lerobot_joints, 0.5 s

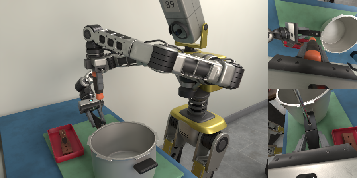R joints 77 53 -90 94 -53 55 -69, 461 -124 122, -2 74 -67, 100 3 0, 40. L joints 109 -7 -83 56 -77 104 -119, 460 -81 315, 0 -1 -100, 8 100 -1, 35. Torso joints 457. Base. Camera 766 728 611, -47 -81 -35, -86 52 -3
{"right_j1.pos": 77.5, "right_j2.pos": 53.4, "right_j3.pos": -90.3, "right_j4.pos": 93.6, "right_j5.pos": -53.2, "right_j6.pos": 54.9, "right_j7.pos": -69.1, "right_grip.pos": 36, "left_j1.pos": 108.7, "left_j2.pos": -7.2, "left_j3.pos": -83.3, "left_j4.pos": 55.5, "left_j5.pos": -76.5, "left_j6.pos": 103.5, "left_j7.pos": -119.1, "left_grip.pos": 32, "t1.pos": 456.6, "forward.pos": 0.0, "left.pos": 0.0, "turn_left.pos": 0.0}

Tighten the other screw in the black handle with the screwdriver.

{"right_j1.pos": 77.5, "right_j2.pos": 53.2, "right_j3.pos": -90.2, "right_j4.pos": 93.3, "right_j5.pos": -53.1, "right_j6.pos": 55.3, "right_j7.pos": -69.4, "right_grip.pos": 27, "left_j1.pos": 109.6, "left_j2.pos": -7.5, "left_j3.pos": -83.3, "left_j4.pos": 54.8, "left_j5.pos": -76.0, "left_j6.pos": 104.0, "left_j7.pos": -113.1, "left_grip.pos": 23, "t1.pos": 456.5, "forward.pos": 0.0, "left.pos": 0.0, "turn_left.pos": 0.0}
